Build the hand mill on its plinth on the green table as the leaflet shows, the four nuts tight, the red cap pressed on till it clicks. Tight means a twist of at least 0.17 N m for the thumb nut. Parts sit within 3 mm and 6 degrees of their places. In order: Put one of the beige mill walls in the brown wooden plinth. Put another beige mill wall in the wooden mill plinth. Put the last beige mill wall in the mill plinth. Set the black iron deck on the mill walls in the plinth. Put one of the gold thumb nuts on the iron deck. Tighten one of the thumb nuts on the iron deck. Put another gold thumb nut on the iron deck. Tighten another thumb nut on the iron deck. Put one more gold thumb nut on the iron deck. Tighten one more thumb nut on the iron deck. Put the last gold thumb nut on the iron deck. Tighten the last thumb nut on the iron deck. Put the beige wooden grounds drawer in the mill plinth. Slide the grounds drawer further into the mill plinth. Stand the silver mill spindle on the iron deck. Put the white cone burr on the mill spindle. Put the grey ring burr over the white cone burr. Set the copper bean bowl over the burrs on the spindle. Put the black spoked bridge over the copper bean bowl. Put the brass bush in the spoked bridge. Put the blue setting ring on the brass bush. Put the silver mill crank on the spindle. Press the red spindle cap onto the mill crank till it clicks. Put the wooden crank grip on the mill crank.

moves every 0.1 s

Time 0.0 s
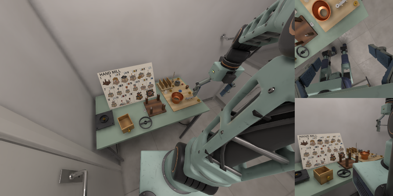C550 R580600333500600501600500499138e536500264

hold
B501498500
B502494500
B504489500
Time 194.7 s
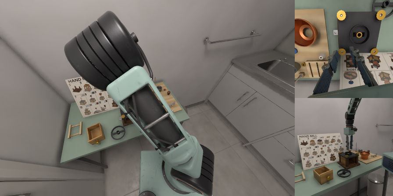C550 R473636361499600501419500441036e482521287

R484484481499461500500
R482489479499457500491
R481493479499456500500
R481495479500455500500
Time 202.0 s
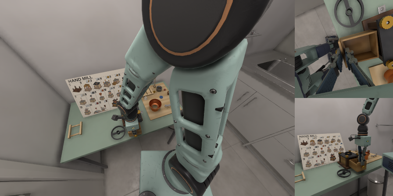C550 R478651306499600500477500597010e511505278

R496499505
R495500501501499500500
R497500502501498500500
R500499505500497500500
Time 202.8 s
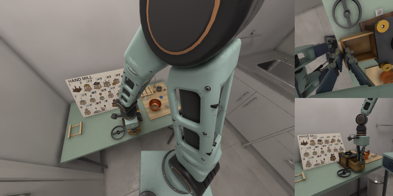C550 R477651309499600500474499597010e510505280

R501500505500496500500
R502499511499493500500
R499500515
R496501517
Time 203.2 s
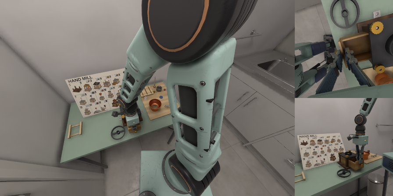C550 R477651313499600499468501595010e510506283

R494501519
R493501520501500500500
R493501519
R495501517
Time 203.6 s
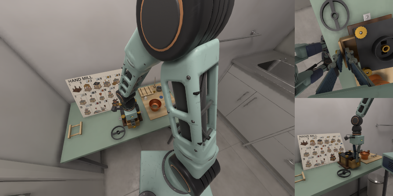C550 R475651321500600499468500595010e508508288

R497501510
R499501503500500500511
R500500500
hold
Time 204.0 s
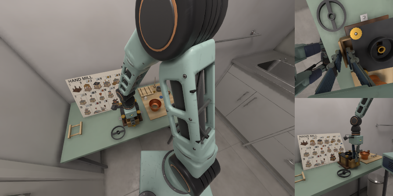C550 R474652323500600500468500595017e508509289

hold
R500499501
R500493501
R500485501
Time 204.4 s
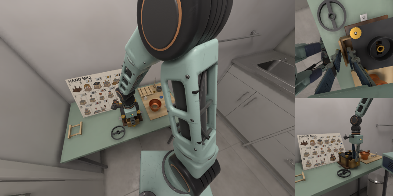C550 R474650323500600500468500595021e509509288

R500477500500501500500
R500472498500504500500
R501474496500517500500
R503479495500530500512
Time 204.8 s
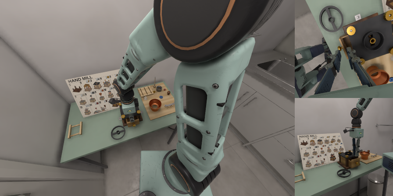C550 R474640323499600500478500598021e514505280

R503488494499538500500
R503495494499541500500
R502502494499543499500
R502506494500543499500
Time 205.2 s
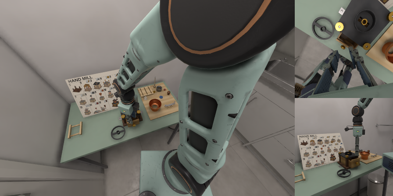C550 R475637320499600500544501590033e515503276

R502510495500542500500
R503514494500542500500
R503520494500540500500
R502525496500535500500
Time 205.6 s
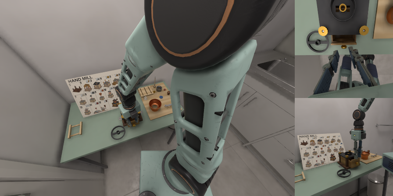C550 R476644317499600500588501548033e511504277

R502529497500524500500
R500529498501514500500
R500525499
R500519500
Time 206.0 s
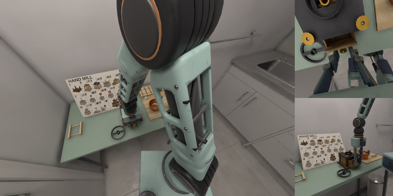C550 R477656317500600501595500531033e503508284

R500510500
R500503500500500500467
hold
hold
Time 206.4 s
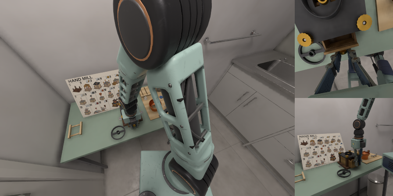C550 R477657317500600501595500531021e502510286

hold
hold
hold
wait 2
R498499506
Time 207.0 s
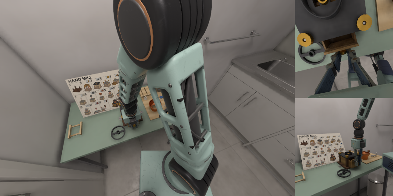C550 R477657317500600501595500531020e502510286

R495499512
R494499516500501500500
R494500517
R495500515500501501500
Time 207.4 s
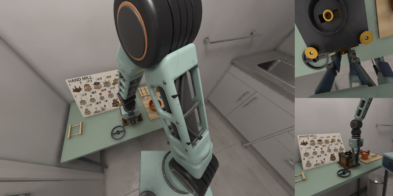C550 R474657324500600500595500530020e501511289

R496501512
R497500507
R499500502
hold
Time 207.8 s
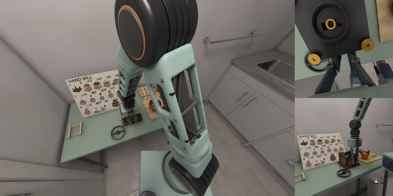C550 R473657326499600501595501530020e500512290

hold
R500500500500500500514
hold
hold
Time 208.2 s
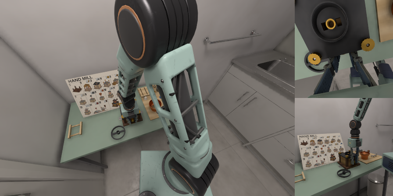C550 R473657326499600501595500530033e500512290

hold
R500496500
R500488500
R501475500
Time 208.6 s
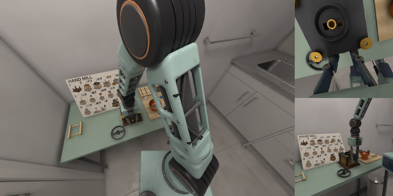C550 R474654326499600501595501530034e501511289

R501462501
R503454506
R506453514
R510455524499499499500
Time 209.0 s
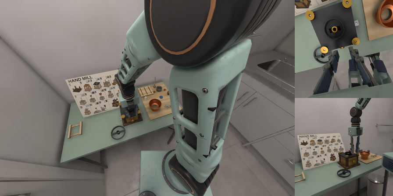C550 R475634330499600501595501530034e511505279

R514462533499498499500
R518470541500498499494
R520477545500498500500e500504511
R521483547500497500500
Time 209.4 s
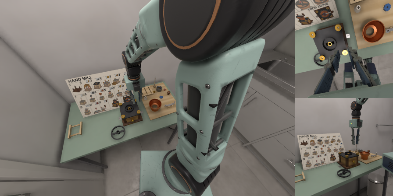C550 R482623345499600500594501533028e515504280

R521487549
R522491550500498499500
R522494550500498499500
R522497550501498500500
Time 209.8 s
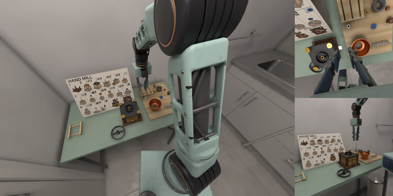C550 R493618369500600500593500537028e513509292

R522499551501497500500
R522501550501497500500
R521502550501498500500
R521504550501498500500
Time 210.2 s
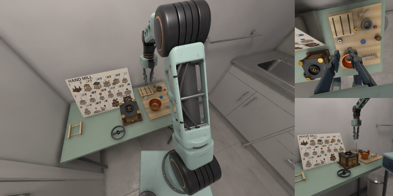C550 R503618391500600500592501540028e514518307

R522507549501498500500
R522510549501498500500
R521511549501498500500
R520514547501498500500
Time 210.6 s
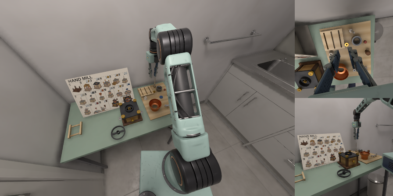C550 R511621409500600499590500543028e517534325

R518518544501498500500
R514519534501498500500
R508518521
R503512510
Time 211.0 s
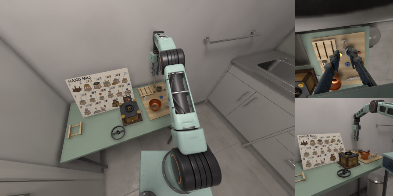C550 R518629424500600499589500546028e521553337

hold
hold
hold
R500505501
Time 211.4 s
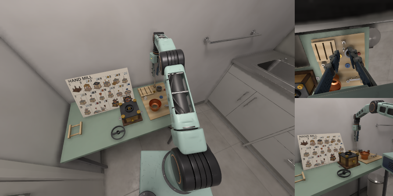C550 R518630425500600500589500546028e521554337

R500511501501500500500
R500516501
R499518500
R499520501
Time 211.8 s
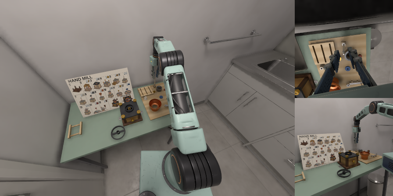C550 R518636425500600501589500546028e521555338

R500520501
R500518500
R500514500501500500500
R500508500
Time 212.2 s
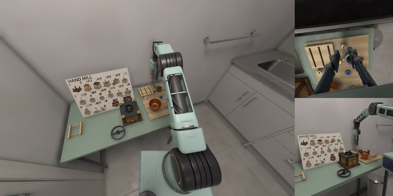C550 R518644425500600501589499545028e521557339

hold
hold
R500499500500500500472
hold
hold
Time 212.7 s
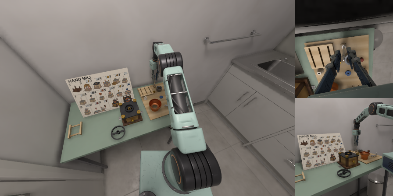C550 R518644425500600501589499546015e521557339

hold
hold
hold
hold
hold
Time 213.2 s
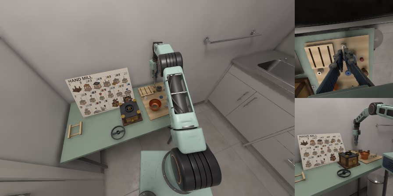C550 R518644425500600501589499546006e521557339

R500492500
R499482499
R496470494
R491464486
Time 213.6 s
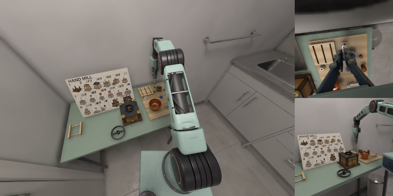C550 R517637424500600502589499545006e521553337

R484464474
R478469465e485455470
R475474460
R474479458
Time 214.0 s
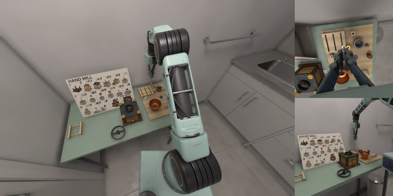C550 R507623408500600502589499545006e515534324

R473483456
R472484455
R472486455499501500500
R472489455
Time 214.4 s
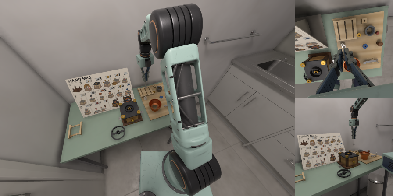C550 R495617389500600502590499544006e511520309

R471491454
R470492454
R471494454
R472496455
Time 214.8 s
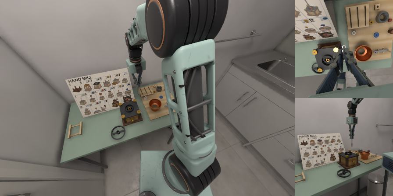C550 R482614369500600502590499544006e510511294

R471499454
R471501455
R473506459
R477511464499501500500
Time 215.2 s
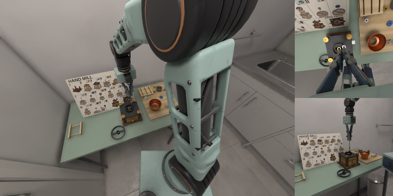C550 R470616351500600502590499544006e510507284

R484514475
R492514488
R498509497
hold
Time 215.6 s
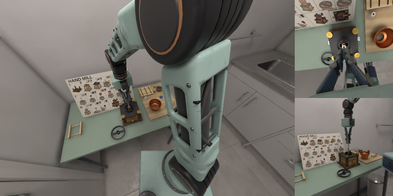C550 R467620346500600501590500544006e508507283

hold
R500501500
R500502500500499500500
R500506500
